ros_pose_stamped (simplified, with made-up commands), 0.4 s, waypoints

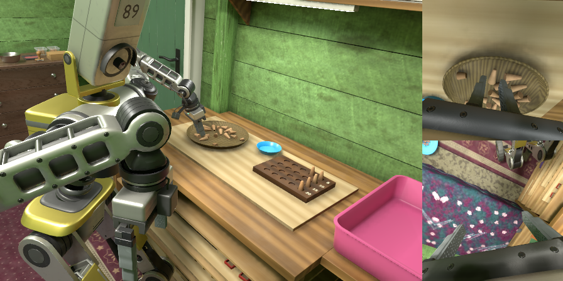R 318 -347 254, 0 0 -100, 0 100 0, 110. L 182 520 62, 27 23 -93, -66 75 0, 25. Base. Camera 487 -716 636, -18 88 -43, 97 23 6
right_pose: {position: {x: 0.3181, y: -0.3466, z: 0.2538}, orientation: {x: 0.000, y: 1.000, z: 0.000, w: 0.000}}
right_gripper: {position: 0.1100}
left_pose: {position: {x: 0.1820, y: 0.5201, z: 0.0620}, orientation: {x: -0.347, y: 0.920, z: 0.063, w: 0.171}}
left_gripper: {position: 0.0253}
base: {forward: 0.0000, left: 0.0000, turn_left: 0.000}

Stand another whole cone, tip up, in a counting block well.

right_pose: {position: {x: 0.3181, y: -0.3465, z: 0.2538}, orientation: {x: 0.000, y: 1.000, z: 0.000, w: 0.000}}
left_pose: {position: {x: 0.1910, y: 0.5287, z: 0.0324}, orientation: {x: -0.359, y: 0.915, z: 0.065, w: 0.170}}
